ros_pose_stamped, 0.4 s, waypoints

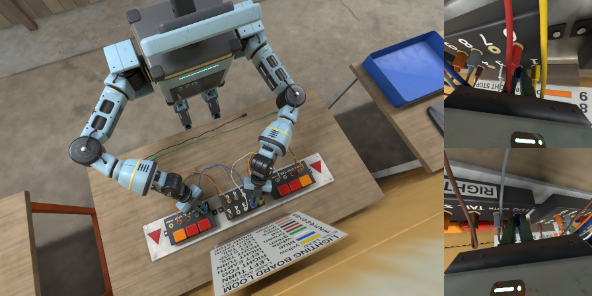R 616 -196 931, 57 31 -76, -48 88 -1, 11. L 680 17 930, 57 -34 -75, 52 86 0, 11. Base. Camera 688 -137 1885, -30 13 -95, 40 91 0
right_pose: {position: {x: 0.6159, y: -0.1964, z: 0.9309}, orientation: {x: -0.235, y: 0.907, z: 0.084, w: 0.338}}
right_gripper: {position: 0.0108}
left_pose: {position: {x: 0.6805, y: 0.0174, z: 0.9303}, orientation: {x: 0.250, y: 0.901, z: -0.094, w: 0.341}}
left_gripper: {position: 0.0108}
base: {forward: 0.0000, left: 0.0000, turn_left: 0.000}

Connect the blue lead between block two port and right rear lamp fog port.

right_pose: {position: {x: 0.6158, y: -0.1974, z: 0.9329}, orientation: {x: -0.235, y: 0.908, z: 0.083, w: 0.338}}
right_gripper: {position: 0.0261}
left_pose: {position: {x: 0.6794, y: 0.0174, z: 0.9323}, orientation: {x: 0.251, y: 0.902, z: -0.093, w: 0.339}}
left_gripper: {position: 0.0208}
base: {forward: -0.0001, left: 0.0000, turn_left: 0.000}
